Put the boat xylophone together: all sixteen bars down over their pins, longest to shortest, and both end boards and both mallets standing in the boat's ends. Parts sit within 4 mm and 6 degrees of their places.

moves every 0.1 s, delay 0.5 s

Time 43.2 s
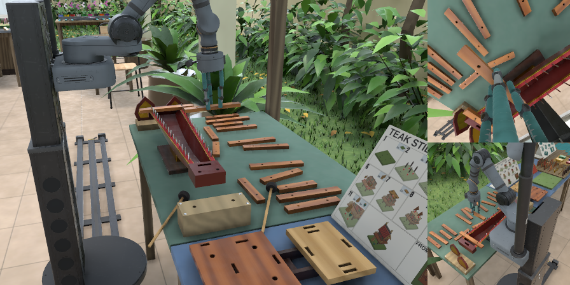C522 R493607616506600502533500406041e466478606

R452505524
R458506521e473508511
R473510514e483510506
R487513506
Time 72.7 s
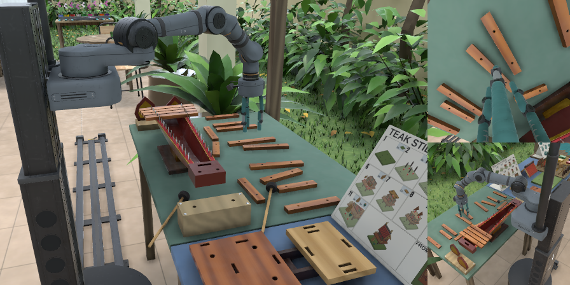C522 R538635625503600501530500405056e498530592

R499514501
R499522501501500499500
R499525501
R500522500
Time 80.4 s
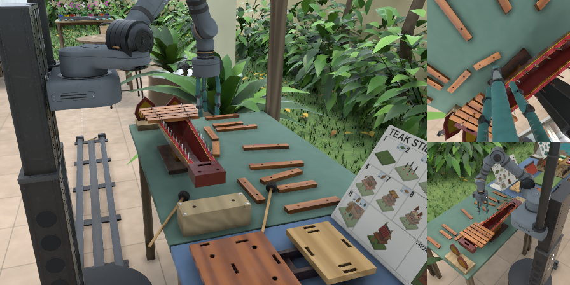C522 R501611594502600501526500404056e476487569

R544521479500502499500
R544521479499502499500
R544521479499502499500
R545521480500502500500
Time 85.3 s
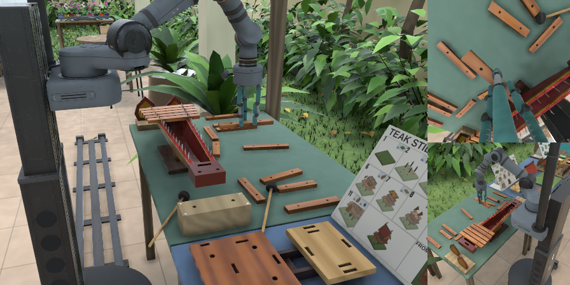C522 R521609583501600500524500403041e488491560

R448501522500498501500e472496516
R448500522500497501500e471496516
R448500520
R451501520500498501500
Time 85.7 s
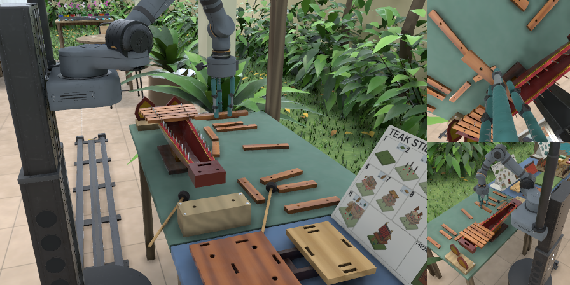C522 R501606590501600500527500404041e476484566

R457503518500498501500
R472507511
R487511505
R497508501
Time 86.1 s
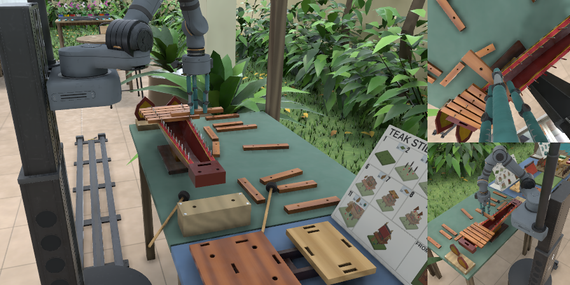C522 R475606599501600500531500405041e463481573

hold
hold
hold
R501504501
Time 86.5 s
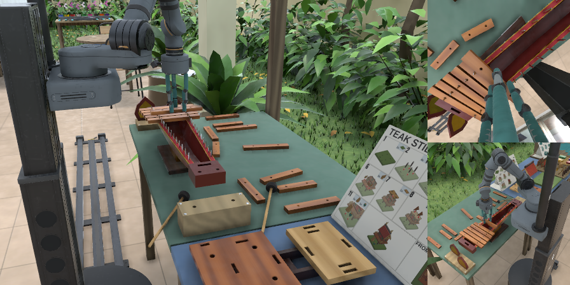C522 R462609604500600500532499405041e456482580

R502509502
R501512502
R500512501500499500500
R500511500
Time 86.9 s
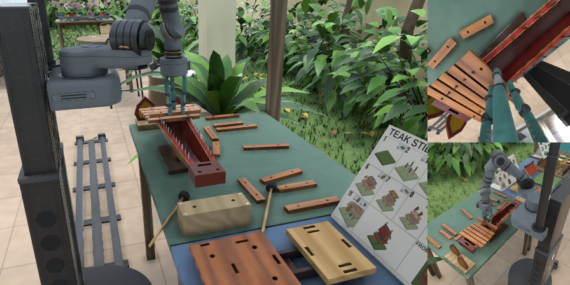C522 R462610604500600500532500405041e456483580

R500509500
R500505500
hold
hold
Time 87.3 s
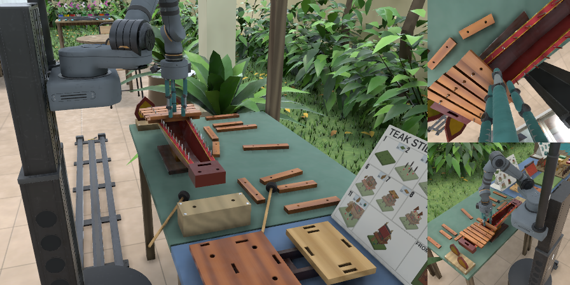C522 R462615605500600500533500405041e457486583

R500500500500500500510
R500500500500500500508
hold
hold
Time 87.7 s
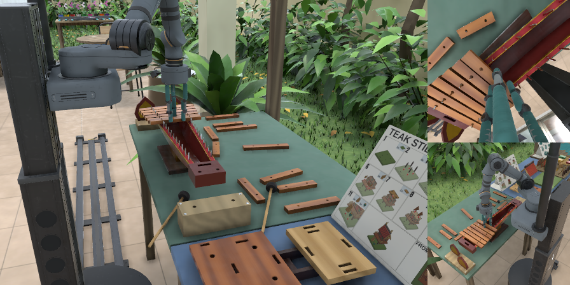C522 R462617605500600500533500406041e458488584

R500496500
R500490500
R509486503500500500507
R524485509500501500500
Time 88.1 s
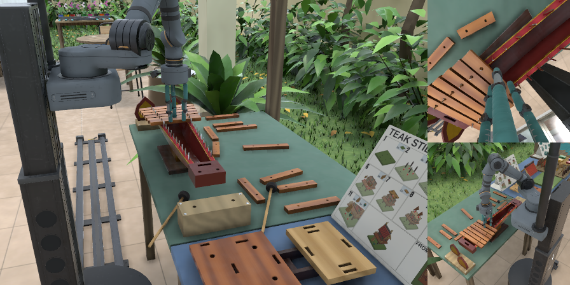C522 R462617605500600500533500406049e458488584

R539490514
R549496518
R552502519
R553505519500501499500
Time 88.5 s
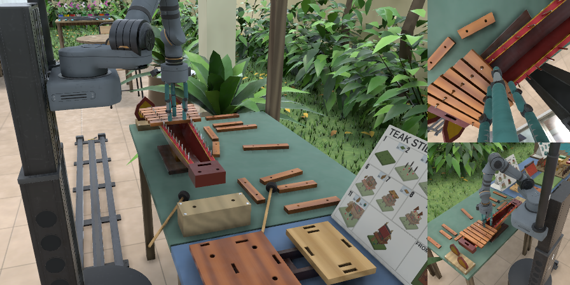C522 R463614605500600500533500406049e458486582

R552509519500501499500
R551513519500501499500
R551518518
R550521518
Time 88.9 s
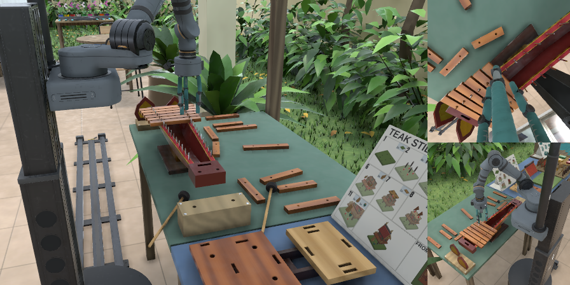C522 R480611612499600500532500405056e469488583

R548525517
R546528517501501498500
R544528516
R541526516
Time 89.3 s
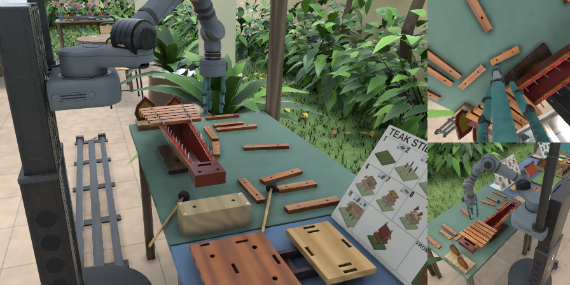C522 R502615621499600499531500405056e482500589

R533522513500501498500
R522516509
R512508505
R505503502
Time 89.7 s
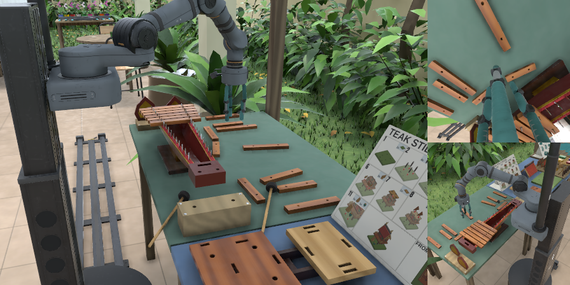C522 R522626628499600500530500405056e492519595

hold
hold
hold
hold
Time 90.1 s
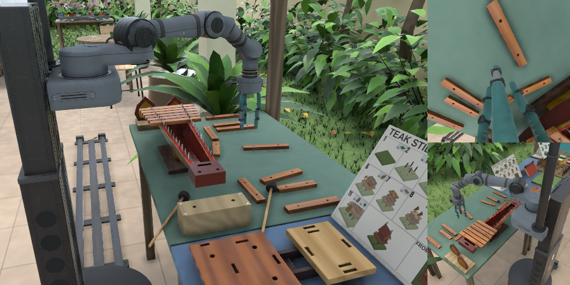C522 R534634633499600499529500404056e496534598

B500501500
B500509500
B500523500
B500538500
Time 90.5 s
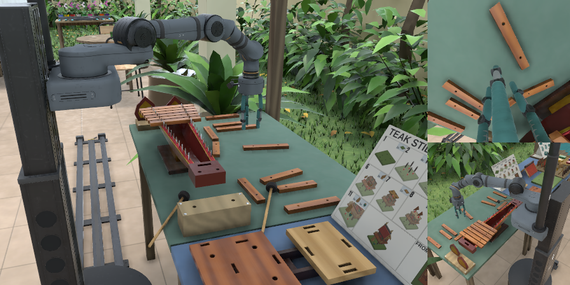C522 R535634633500600500529500404056e495534599

B500549500
B500554500
B500553500
R501500499 B500545500
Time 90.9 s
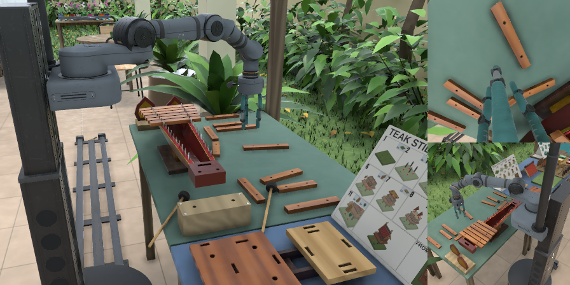C522 R534634638500600500529500404056e494534602

B500531500
B500515500
hold
hold
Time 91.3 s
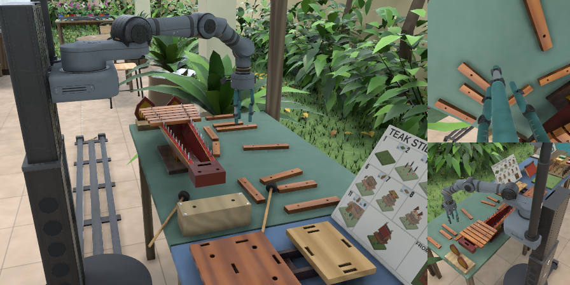C522 R527634659500600500529500404056e487534624

hold
hold
hold
hold
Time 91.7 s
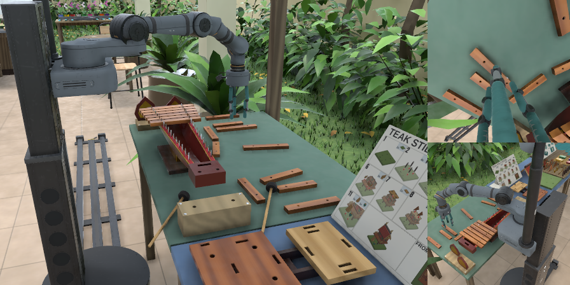C522 R524634667500600499529499404056e484534632

hold
R500507500
R500515501
R500524502
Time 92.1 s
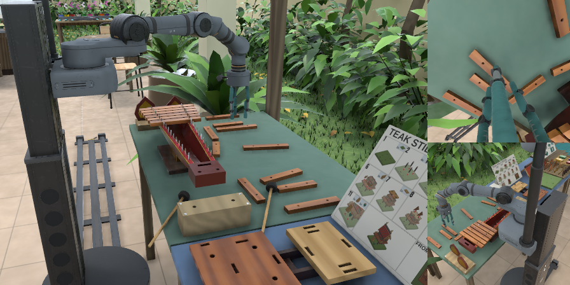C522 R524634667500600500529500404056e484534632

R501528501
R500525500500499500500
R501517500
R501508500501500500500
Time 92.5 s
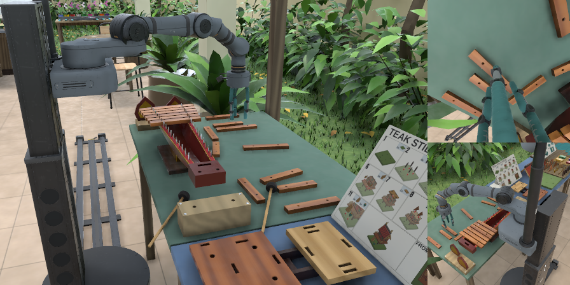C522 R524637667500600500529500404056e484537632

hold
hold
R500500500500500500474
hold
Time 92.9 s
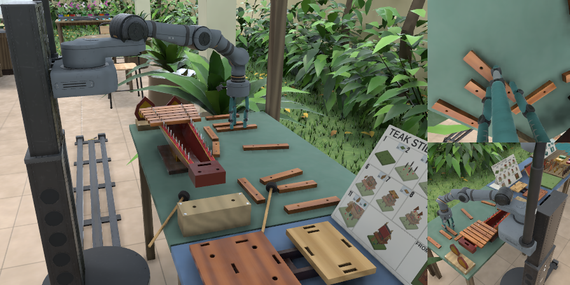C522 R524647667500600499530500405056e483549633

hold
hold
hold
hold
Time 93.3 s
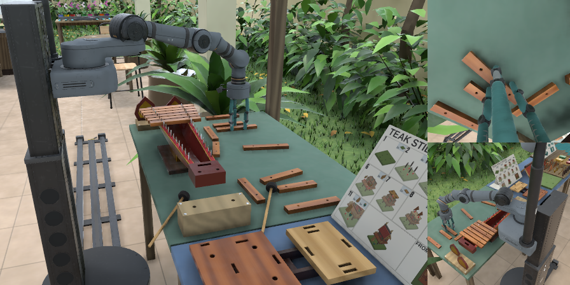C522 R524648667500600500530500404056e483549633

hold
hold
hold
hold
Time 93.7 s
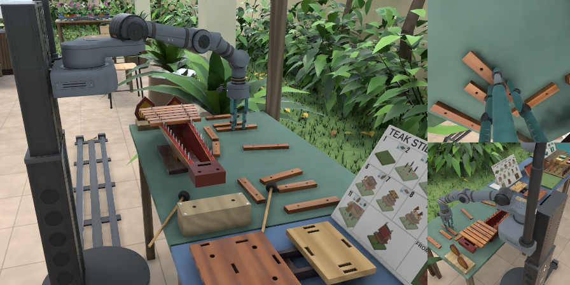C522 R524648667500600500530500405042e483549633

R500494500
R500486500
R499473499
R496463496
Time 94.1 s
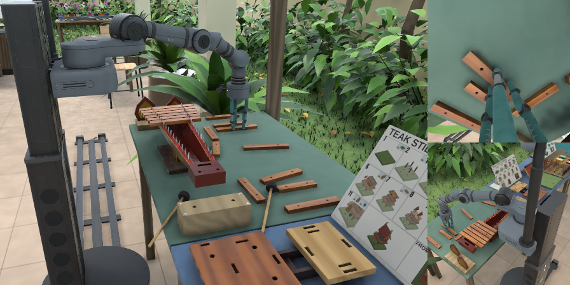C522 R524648667500600500530500405041e483549633

R490457490
R483457482
R477460475
R474465470499499501500
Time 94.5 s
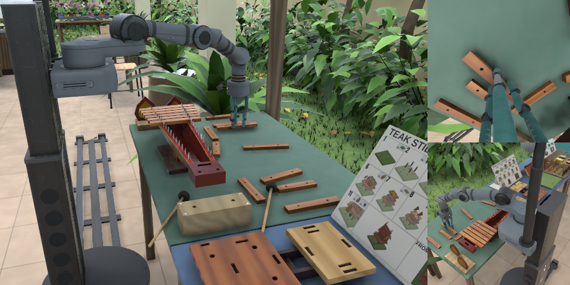C522 R524640667500600500530500404041e484541632

R471469467e486456473
R470472466
R468476464
R467480463
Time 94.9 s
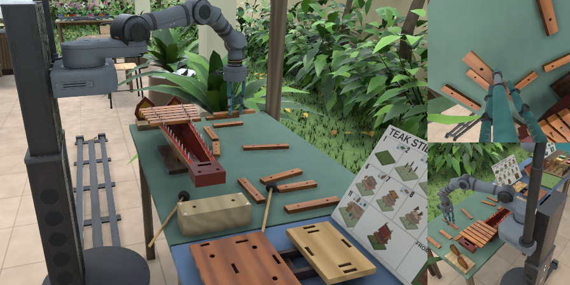C522 R518624660501600501530500404041e483516626

R466485463
R466490462499499502500
R466494461
R465497460
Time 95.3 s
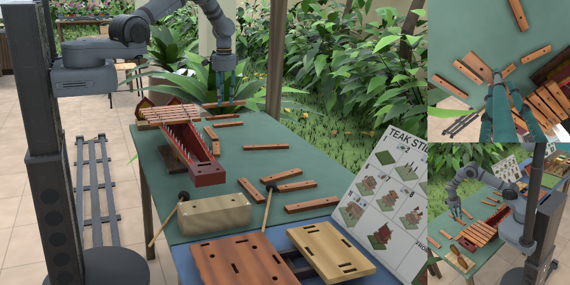C522 R506612645501600501530500405041e475497614

R465499460
R465500460
R465501461500499501500
R465501461e484491477
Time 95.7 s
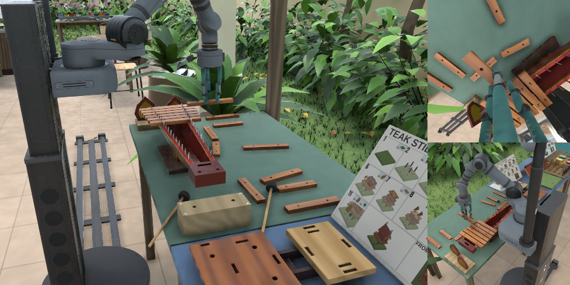C522 R490606626501600500531500405041e467485602

R468501464e483494476
R473503469499500501500e484499478
R483507480e492504488
R492510491e500508498
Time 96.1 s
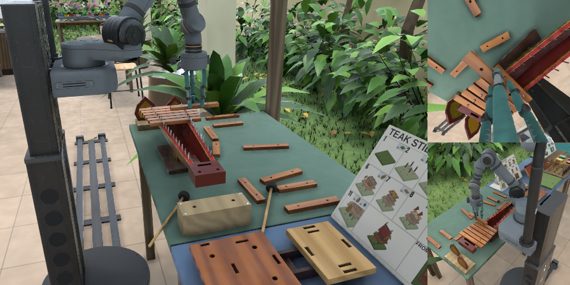C522 R477606610501600501532500405041e460479592

R498507498
R500503501
hold
hold
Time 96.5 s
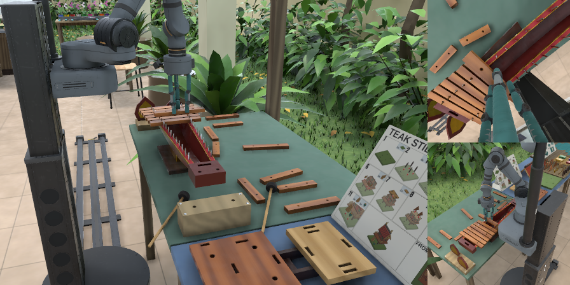C522 R465608597501600500532500405041e454478583

R501504500
R501509500e504509503
R501512500500500501500e505511502
R500512500e504511502
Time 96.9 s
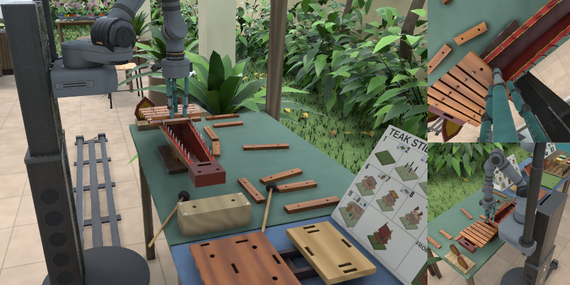C522 R465610597500600500532500405041e455479584

R500511500
R500509500
R500505500
hold
